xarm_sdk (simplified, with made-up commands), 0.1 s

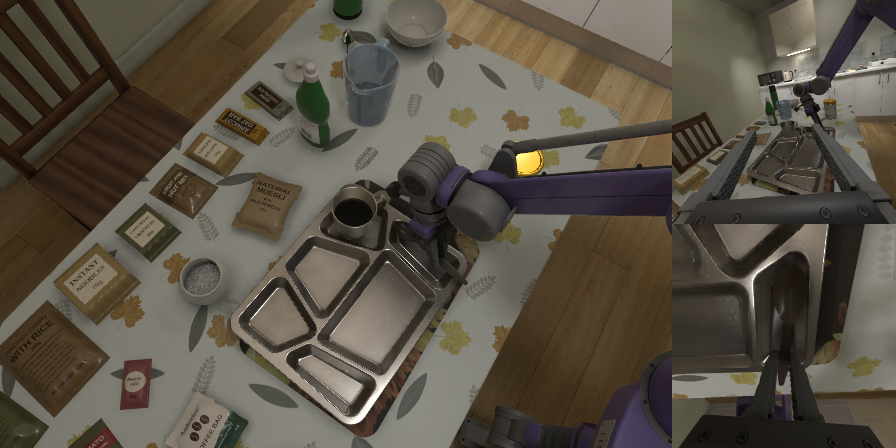R 384 -304 43, -32 16 -93, -45 -89 1, 15. L 471 123 285, 18 -98 -7, -98 -17 -11, 80. Camera 468 64 904, 13 -39 -91, -94 -34 1
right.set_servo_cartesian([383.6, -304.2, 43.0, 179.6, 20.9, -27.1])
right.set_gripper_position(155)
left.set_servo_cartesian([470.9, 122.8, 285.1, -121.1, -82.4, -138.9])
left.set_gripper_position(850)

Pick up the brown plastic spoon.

right.set_servo_cartesian([386.8, -302.5, 76.8, 180.0, 22.4, -27.9])
right.set_gripper_position(0)
left.set_servo_cartesian([470.7, 123.1, 285.1, -121.0, -82.4, -138.9])
